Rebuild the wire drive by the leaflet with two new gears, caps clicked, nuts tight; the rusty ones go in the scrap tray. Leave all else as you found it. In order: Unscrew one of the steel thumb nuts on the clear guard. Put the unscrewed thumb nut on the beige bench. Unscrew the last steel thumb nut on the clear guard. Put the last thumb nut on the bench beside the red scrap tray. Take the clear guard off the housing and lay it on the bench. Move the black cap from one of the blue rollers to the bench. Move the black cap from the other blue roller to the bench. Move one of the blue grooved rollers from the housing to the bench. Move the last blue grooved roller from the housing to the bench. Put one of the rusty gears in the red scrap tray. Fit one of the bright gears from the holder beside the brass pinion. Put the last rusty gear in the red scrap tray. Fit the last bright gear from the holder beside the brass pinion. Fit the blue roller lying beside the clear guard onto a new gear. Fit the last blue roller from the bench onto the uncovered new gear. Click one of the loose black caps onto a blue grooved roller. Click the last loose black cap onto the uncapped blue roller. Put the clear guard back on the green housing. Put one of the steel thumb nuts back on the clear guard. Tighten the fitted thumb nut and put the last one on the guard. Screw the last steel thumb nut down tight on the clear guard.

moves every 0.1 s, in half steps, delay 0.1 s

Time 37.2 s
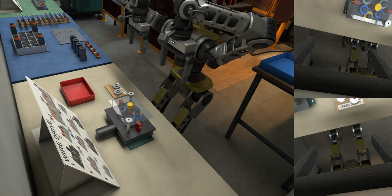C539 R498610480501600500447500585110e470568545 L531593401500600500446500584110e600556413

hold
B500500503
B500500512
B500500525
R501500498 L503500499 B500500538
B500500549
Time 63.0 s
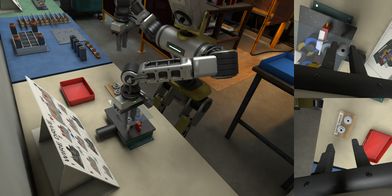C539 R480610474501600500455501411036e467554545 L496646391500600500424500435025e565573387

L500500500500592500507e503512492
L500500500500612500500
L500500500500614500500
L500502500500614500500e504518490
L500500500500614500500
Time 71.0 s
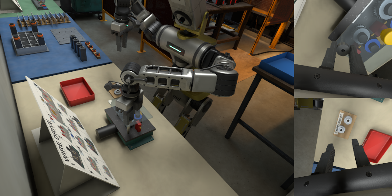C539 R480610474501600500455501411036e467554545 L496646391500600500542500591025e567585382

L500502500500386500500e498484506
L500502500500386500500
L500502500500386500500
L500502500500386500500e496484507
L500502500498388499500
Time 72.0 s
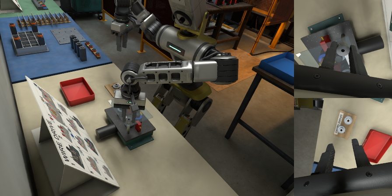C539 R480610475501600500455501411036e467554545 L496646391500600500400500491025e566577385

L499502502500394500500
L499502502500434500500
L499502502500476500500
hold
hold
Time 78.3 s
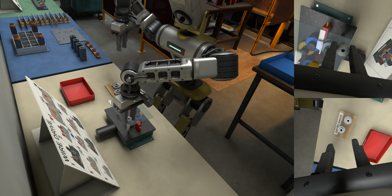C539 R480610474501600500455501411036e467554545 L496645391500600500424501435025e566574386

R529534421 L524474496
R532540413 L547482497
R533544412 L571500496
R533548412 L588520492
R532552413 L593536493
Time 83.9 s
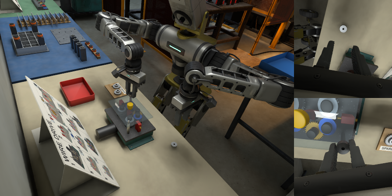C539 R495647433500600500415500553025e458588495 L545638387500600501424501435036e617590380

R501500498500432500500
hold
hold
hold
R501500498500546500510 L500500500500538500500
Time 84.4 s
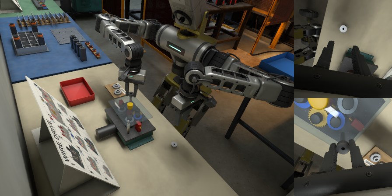C539 R495647433500600500401500515025e457590495 L545638387500600501424501435036e617590380

R501500498500594500507 L500500500500576500500
R500500500500614500500 L501500498500590500500
R499500502500614500500e503480502 L500500500500592500500e502500501
R500500500500612500500 L500500500500592500500
R500500500500614500500 L500500500500592500500
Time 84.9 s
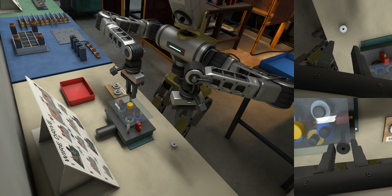C539 R495647433500600500447500585032e458588495 L545638387500600500400500499036e616591380

R500500500498614499500 L500500500502592501500
R500500500498614499500e505478503 L500500500502592501500
R500500500500612500500 L500500500500592500500
R500498500500612500500 L500500500500586500500e502496501
R500500500500614500500 L500500500500554500500
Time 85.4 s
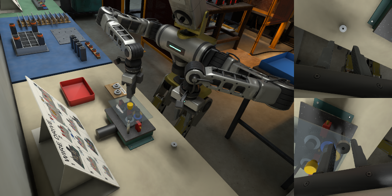C539 R495647433500600500546500589032e459582495 L545638387500600500433500574036e616592379

R502500501500614500500 L498498499500520500500
R500500500499612502500 L500500500
R500500500499612502500e511472502
R500500500498614499500
R500500500498614499500
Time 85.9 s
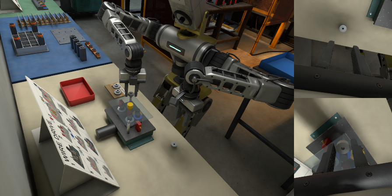C539 R495647433500600500600500504032e462577495 L545638387500600500446500584036e617591380

R500500500500614500500
R500500500500614500500e519470500
R500500500500612500500
R500500500500612500500
R500500500500614500500
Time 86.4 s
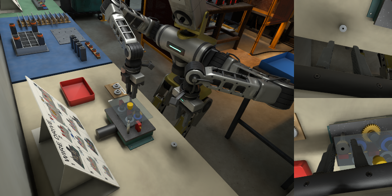C539 R495647433500600500553500415032e466570495 L545638387500600500446500584036e617591380

R500500500499598502488
R500498500500520500500
R501500498500436500500
R500500500500394500500
R500500500500386500494e483524501
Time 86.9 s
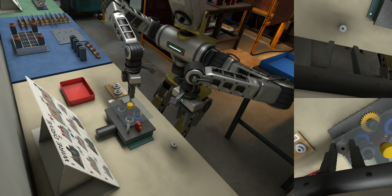C539 R495647433500600500537500407024e467568495 L545638387500600500446500584036e617591380

R500498500500386500500
R501498498500386500500
R500498500500386500500
R500498500502388501500
R500498500502388501500
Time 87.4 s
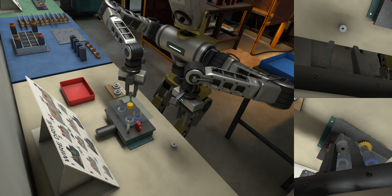C539 R495647433500600500599500486024e463575496 L545638387500600500446500584036e617591380

R500498500500386500500e491518499
R501498498500386500500
R501498498500386500500
R500498500500386500500
R500498500500388500500
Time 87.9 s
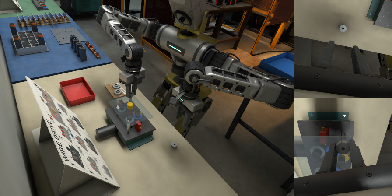C539 R495647433500600500561500579024e460581495 L545638387500600500446500584036e617591380

R500498500502388501500
R501498498502386501500e498514496
R501498498502386501500
R501498498502386501500
R500498500502386501500
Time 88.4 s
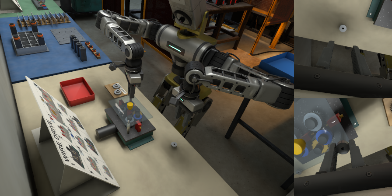C539 R495647433500600500463500593024e458586495 L545638387500600500446500584036e617591380

R501498498502386501500
R501498498502388501500e499508497
R501498498502394501500
R501498498500432500500
hold
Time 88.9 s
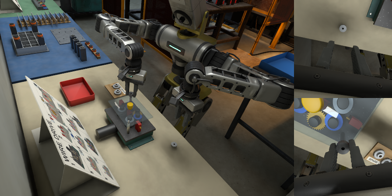C539 R495647434500600500402500520024e457590495 L545638387500600500446500584036e617591380

R501500498500496500500
hold
hold
R501500498500548500510
R501500498500594500507
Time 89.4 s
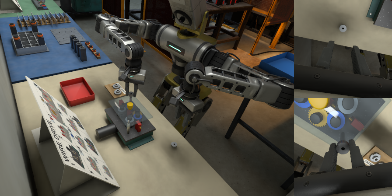C539 R495647434500600500402500518024e457591495 L545638387500600500446500584036e617591380

R501500498500614500500e504482500
R500500500500614500500
R499500502498614499500
R500500500498614499500
R500500500500614500500e506480502
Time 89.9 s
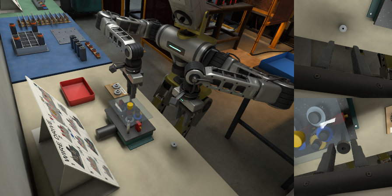C539 R495647433500600500466500594031e458587495 L545638387500600500446500584036e617591380

R500500500500612500500
R500500500500612500500
R500500500498614499500
R500500500500614500500e508476503
R500500500500614500500
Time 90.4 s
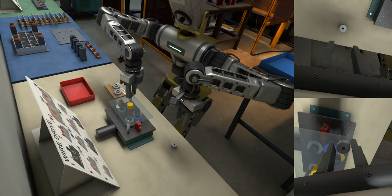C539 R495647433500600500564500577031e460583495 L545638387500600500446500584036e617591380

R500500500500614500500
R500500500498612499500
R500500500499612502500
R500500500500614500500e514470500
R500500500500614500500
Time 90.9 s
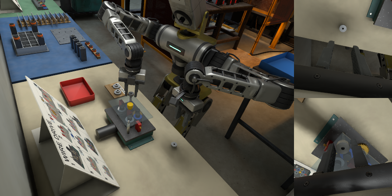C539 R495647433500600500599500483031e462577495 L545638387500600500446500584036e617591380

R500498500500614500500
R502500501500612500500
R500500500499612502500
R499500502499612502500
R500500500498598499488e521472501
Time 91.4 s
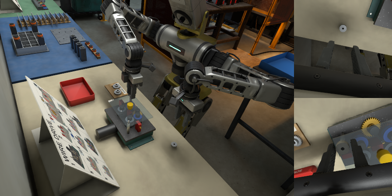C539 R495647433500600500535500406031e466569495 L545638387500600500446500584036e617591380

R500500500500522500500
R500500500500436500500
R500500500500394500500
R499500502500388500500
R500500500502388501500
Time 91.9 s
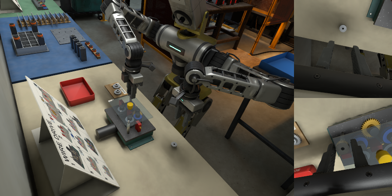C539 R495647433500600500556500417024e466569495 L545638387500600500446500584036e617591380

R500500500502386501500
R500500500500386500500
R500500500501386498494
R500500500503386499500e491520499
R500500500500388500500
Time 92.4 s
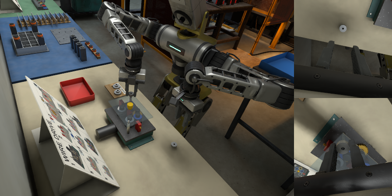C539 R495647433500600500600500507025e462577495 L545638387500600500446500584036e617591380

R500500500500388500500
R500500500500386500500
R500500500500386500500
R500500500500386500500e497512498
R500500500502386501500
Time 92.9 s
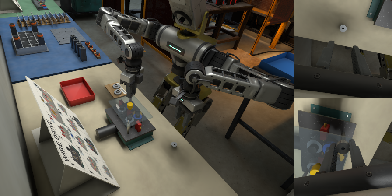C539 R495647433500600500544500590025e459583495 L545638387500600500446500584036e617591380

R500500500502388501500
R500500500500388500500
R501500498500386500500
R499500497502386501500
R499500497502386501500
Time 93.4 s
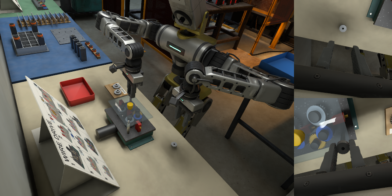C539 R495647433500600500444500583025e458587495 L545638387500600500446500584036e617591380

R499500497500386500500
R501500498500394500500e498508499
R501500498500434500500
R501500498500476500500
R501500498500496500500
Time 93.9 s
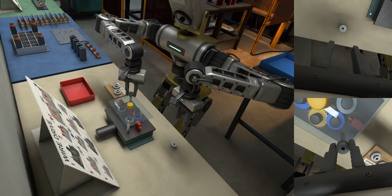C539 R495647434500600500401500516025e457590495 L545638387500600500446500584036e617591380

hold
R501500498500508500510
R501500498500548500507
R500500500500590500500
R500500500500610500500
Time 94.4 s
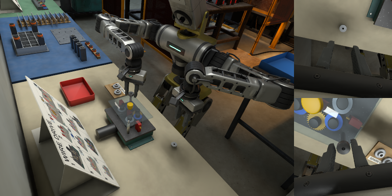C539 R495647433500600500407500538032e457590494 L545638387500600500446500584036e617591380

R500500500498612499500e503482502
R500500500498612499500
R500498500500614500500
R500500500500614500500
R500500500498614499500e506480502
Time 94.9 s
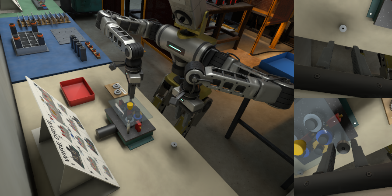C539 R495647433500600500486500599032e458586495 L545638387500600500446500584036e617591380

R500500500498612499500
R500500500500612500500
R500500500500614500500
R500500500500614500500
R500500500500614500500e511474502
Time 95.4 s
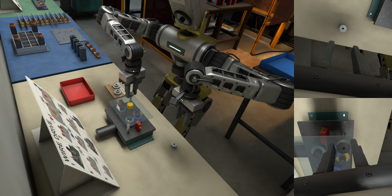C539 R495646433500600500579500562032e460582495 L545638387500600500446500584036e617591380

R500500500500614500500
R500500500497612501500
R500500500497612501500
R500500500500614500500
R500500500500614500500e517470499
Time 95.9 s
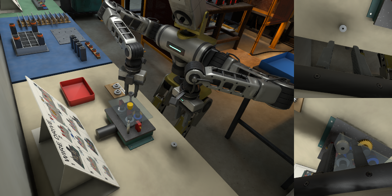C539 R495647433500600500593500463032e462575496 L545638387500600500446500584036e617591380

R500500500500612500500
R501500503500612500500
R500500500498614499500
R500500500498598499488
R500500500500520500500
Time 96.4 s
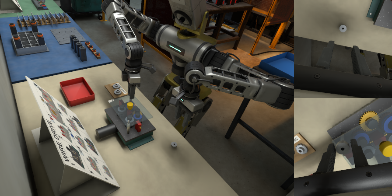C539 R495647433500600500515500401032e467568495 L545638387500600500446500584036e617591380

R500500500500436500500
R500500500500394500500
R500500500502386501494e486522500
R500500500502386501500
R500498500502388501500
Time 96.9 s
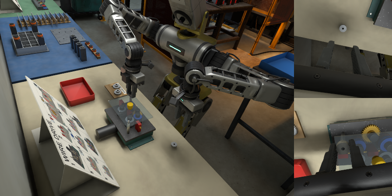C539 R495647433500600500572500431025e465571496 L545638387500600500446500584036e617591380

R500498500500388500500
R501500498500386500500
R501500498500386500500
R501500498500386500500
R500498500500386500500e494516498
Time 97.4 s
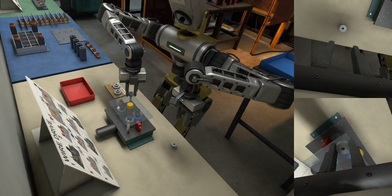C539 R495647433500600500596500527025e461579495 L545638387500600500446500584036e617591380

R500498500502388501500
R500498500502388501500
R501498498500386500500
R501498498500386500500
R501498498500386500500
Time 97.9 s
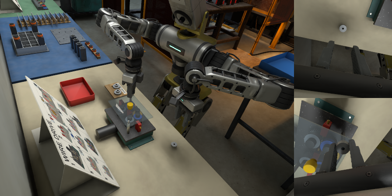C539 R495647433500600500524500597025e459584495 L545638387500600500446500584036e617591380

R501498498502386501500e497514498
R500498500502386501500
R501498498502388501500
R501498498502388501500
R501500498500386500500e498508499
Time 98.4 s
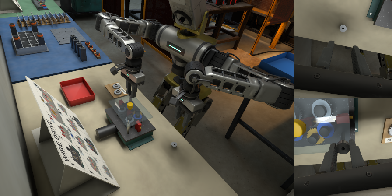C539 R495647433500600500428500570025e458589495 L545638387500600500446500584036e617591380

R501500498500394500500
R501500498502432501500
hold
R501500498500496500500
hold
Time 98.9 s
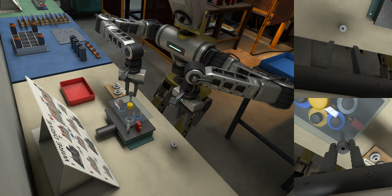C539 R495647433500600500401500515024e457591494 L545638387500600500446500584036e617591380

hold
R501500498500548500510
R501500498498594499507
R500500500498614499500
R499500502500614500500e503482502
R500500500500614500500
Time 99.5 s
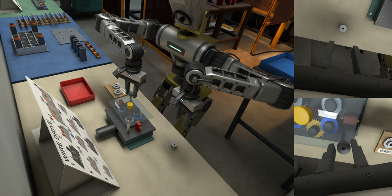C539 R495646433500600500423500564031e458589495 L545638387500600500446500584036e617591380

R500500500498614499500
R500500500498612499500
R500500500500612500500e506480502
R500500500500614500500
R500500500500614500500
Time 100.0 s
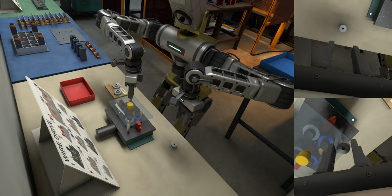C539 R495646433500600500517500599031e459585495 L545638387500600500446500584036e617591380

R500500500498614499500
R500500500500612500500e508476503
R500500500500612500500
R500500500500614500500
R500500500498614499500
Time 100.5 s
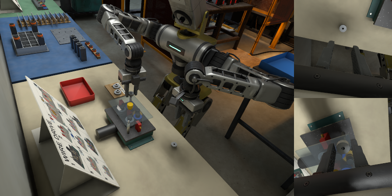C539 R495646433500600500594500535031e461579495 L545638387500600500446500584036e617591380

R500500500499614502500
R502500501500612500500e516470501
R500500500500612500500
R500500500500614500500
R500500500500614500500
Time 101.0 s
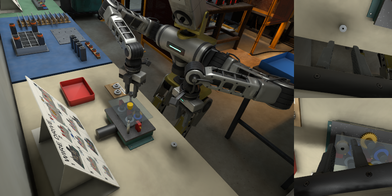C539 R495647433500600500577500436031e464573495 L545638387500600500446500584036e617591380

R500498500498612499500
R500500500499598502488
R500500500500520500500
R500500500500436500500
R500500500500394500500
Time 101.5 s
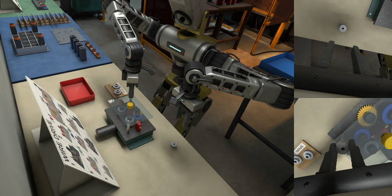C539 R495646433500600500510500401025e467568495 L545638387500600500446500584036e617591380

R500500500500386500500e486522500
R500500500500386500494
R501500498500386500500
R501500498502388501500
R501500498502388501500
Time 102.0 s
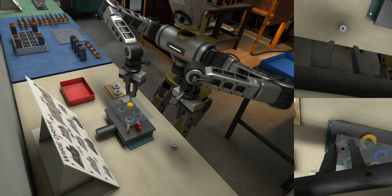C539 R495646433500600500590500456025e463575496 L545638387500600500446500584036e617591380

R500500500500386500500
R501500498500386500500
R501500498500386500500
R501500498500386500500e494516498
R501500498500386500500
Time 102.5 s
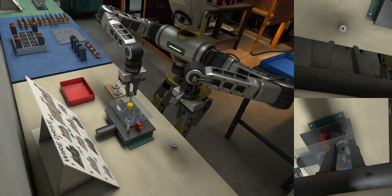C539 R495646433500600500583500556025e460581495 L545638387500600500446500584036e617591380

R501500498500388500500
R501500498500388500500
R501500498502386501500
R501498498502386501500
R501498498500386500500e498510499
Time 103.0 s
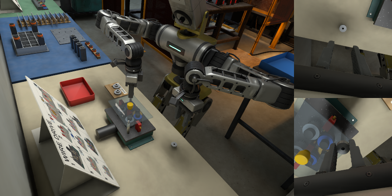C539 R495646433500600500493500600025e458586495 L545638387500600500446500584036e617591380

R501498498501386498500
R501498498502386501500
R501498498500386500500
R501500498500394500500
R501500498500434500500
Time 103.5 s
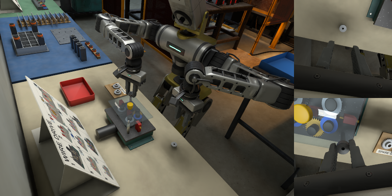C539 R495646433500600500410500544025e457590495 L545638387500600500446500584036e617591380

R501500498500476500500
hold
hold
R501500498500546500510
R501500498500594500507e504480500
